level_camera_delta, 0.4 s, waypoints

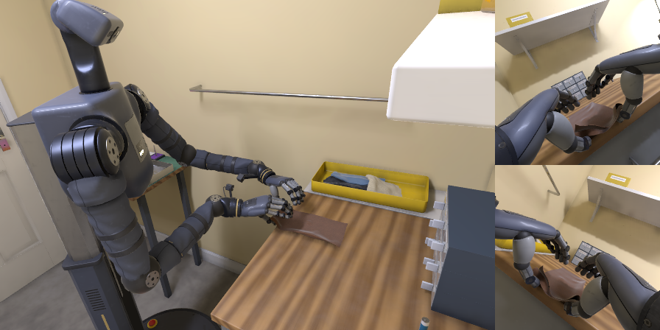R 66 594 810, 72 69 3, 68 -71 -18, 63, tips 15 8 124, 21 86 125, 4 86 125, -13 86 122, -28 89 109. L 100 594 867, 33 69 -64, -50 71 50, 64, tips 15 -7 124, 21 -86 125, 4 -86 125, -13 -87 122, -28 -89 109. Base. Camera 768, -4 44 90, 100 8 0

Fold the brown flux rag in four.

R498503501500500500488t501508500i500496500m500498500r500494500l500493500 L499502502500500500487t501492500i500505500m500502500r500506500l500506500 B500500500
